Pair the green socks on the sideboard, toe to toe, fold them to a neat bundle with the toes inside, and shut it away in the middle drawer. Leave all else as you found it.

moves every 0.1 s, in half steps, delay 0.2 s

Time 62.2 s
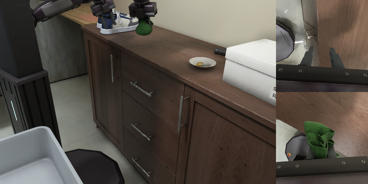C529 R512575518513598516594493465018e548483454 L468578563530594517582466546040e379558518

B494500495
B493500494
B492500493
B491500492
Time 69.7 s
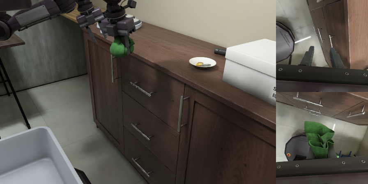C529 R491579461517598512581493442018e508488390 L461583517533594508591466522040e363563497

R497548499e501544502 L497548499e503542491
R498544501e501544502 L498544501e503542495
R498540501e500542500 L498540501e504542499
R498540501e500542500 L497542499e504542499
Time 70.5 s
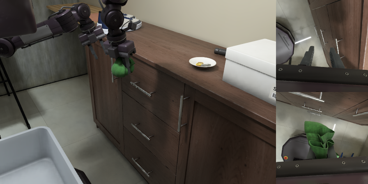C529 R491599461517598512581493442018e508507391 L461603517533594508591466522040e362581496

R498540501e501542502 L498540501e504542499
R497540499e501542502 L499540498e503542497
R497538499e500540500 L499538498e504542499
R498540501e500542500 L497540499e504542499
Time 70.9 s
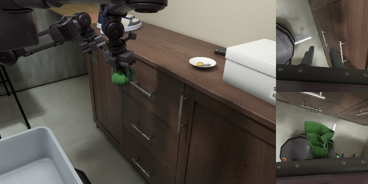C529 R491608462517598512581493442018e508516391 L461612517533594508591466522040e362590496

R498540501e501542502 L498540501e504542501
R498540501e501542502 L498542501e504542499
R497538499e500540500 L498538501e504542499
R497540499e500542500 L497538499e504542499
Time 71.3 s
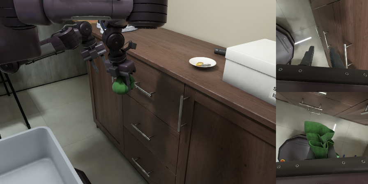C529 R491618461517598512581493442018e508526391 L461621517533594508591466522040e363599496

R499540498e500542500 L497540499e504542499
R500540500e500542500 L498542501e504542499
R498540501e501542502 L498542501e504542499
R498540501e501542502 L499538498e504542499
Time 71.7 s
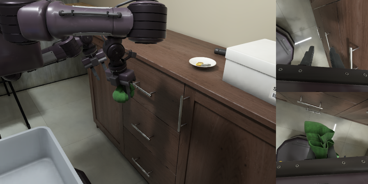C529 R491627461517598512581493442018e508535391 L461630517533594508591466522040e363609496

R497540499e500542500 L499540498e504542499
R497540499e500542500 L498540501e504542499
R498538501e500542500 L498540501e504542499
R500538500e500542500 L497538499e504540499
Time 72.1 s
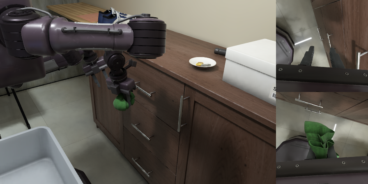C529 R491636461517598512581493442018e508544391 L461639517533594508591466522040e363618496

R500538500e500540500 L497538499e503540501
R498536501e501538502 L498538501e503540501
R497534499e501538502 L498534501e505540503
R497528499e500536500 L498528501e504540507
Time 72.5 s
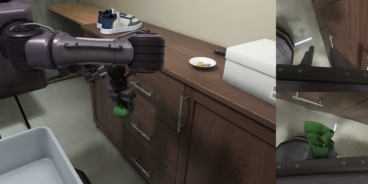C529 R491645461517598512581493442018e508553391 L461648517533594508591466522040e363627496

R500520500e500528500 L499520498e504532507
R500512500 L499512498e505518503
L498506501e503506497
hold
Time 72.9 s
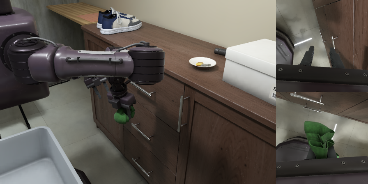C529 R491651461517598512581493442018e508560390 L461655517533594508591466522040e363635498

hold
hold
hold
hold
hold
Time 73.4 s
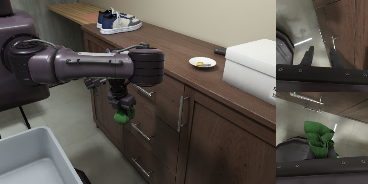C529 R491652461517598512581493442018e508561390 L461656517533594508591466522040e363636498

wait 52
Le499502484
Le498502473
Le498502473
R501500502 L501500497501498497500e497502470
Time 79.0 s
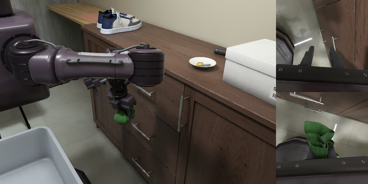C529 R491652461517598512581493442018e508561390 L461656517533594508592466522040e363636496

R509502516506506498500 L520524490500492481500
R519504534511512496500 L541550479501482462500
R524504543515516495500 L549562476504476453500e475478361
R527506544515516495500 L550562478505476450500e474472384
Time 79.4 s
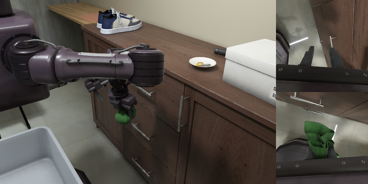C529 R493653464518597514579494439018e508562391 L464660516542590510587457526040e361636487

R527506544515516495500 L551564475504478455500e473482454
R527504544513514496500 L555566474504482459500e487494493
R515502529510510497500 L558570477507490468500
L562576476508498479500
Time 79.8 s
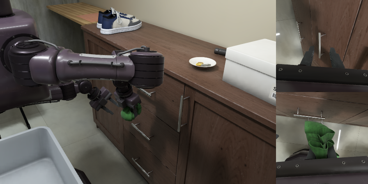C529 R499654474523595522572499430018e508564393 L476674510567571522562431537040e355632466

L566578477510500484500e551518534
L563574480508500487500e558518543
L539548490506500492500
hold
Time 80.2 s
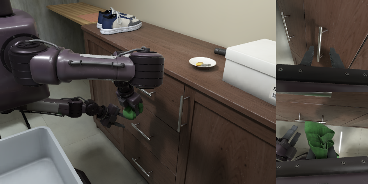C529 R500655476525594524570500429018e508565394 L490691505576559527549420534040e362634469

L500500500502500499500
R498498501
hold
hold
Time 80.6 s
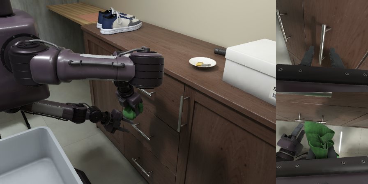C529 R500655476525594524570500429018e508565394 L493695504578556528547418533040e367635472

hold
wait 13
L514510506
L531522511e538506528
L538526513e544506541
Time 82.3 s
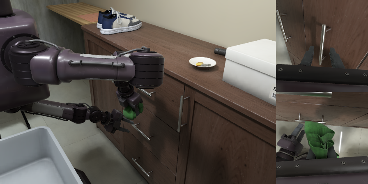C529 R500655476524594524570500429018e508565394 L494695504578556528547418533040e367635472

L536528514e546502534
L535526512e550498530
L533524511e546496534
L518514509
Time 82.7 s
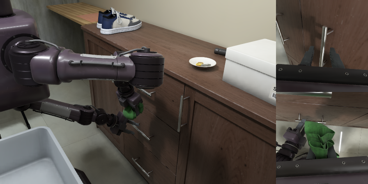C529 R500655476524594524570500429018e508565394 L500700507578556529547418532040e376636478

hold
L498498501
hold
hold
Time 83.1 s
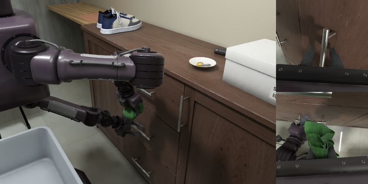C529 R500655476524594524570500429018e508565394 L506704509578556529547418532040e382635483

L500500500500500500460
hold
L497498499
hold
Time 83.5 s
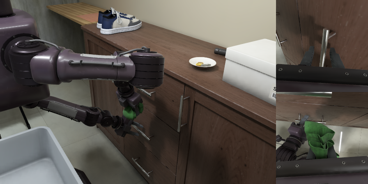C529 R500655476524594524570500429018e508565394 L506705509578556528547418532040e382635483

L498498501
hold
hold
hold
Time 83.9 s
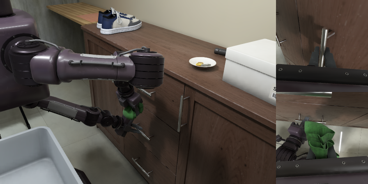C529 R500655476524594524570500429018e508565394 L506704509578556529547418532012e382635483

L493504498
L482504489
L464504478
L434504458
L410504440
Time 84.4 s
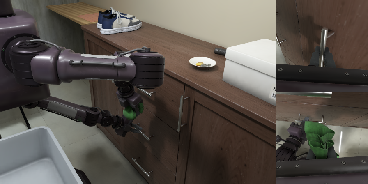C529 R500655476524594524570500429018e508565394 L506704509578555529547418532012e382635483

L399504431e413498469
L404504436
L409506439
L409506439
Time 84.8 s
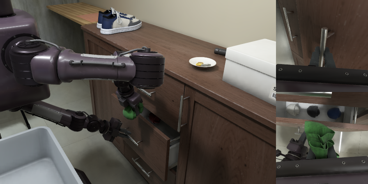C529 R500654476525594524570500429018e508565394 L489704497578555529547418532012e367636477

L407506437
L404506436e428476479
L404506436e432474484
L404506436
